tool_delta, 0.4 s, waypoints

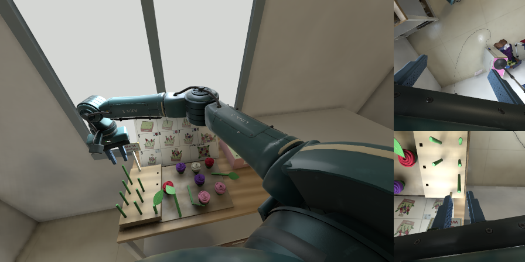R -287 393 348, 0 100 0, -90 0 -44, 26. L -413 236 -89, 1 100 0, -44 1 -90, 110. Base. Head -36 37. Camera 595, 0 60 80, 100 0 0

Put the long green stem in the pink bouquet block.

R500499555 L500500500 B500500500
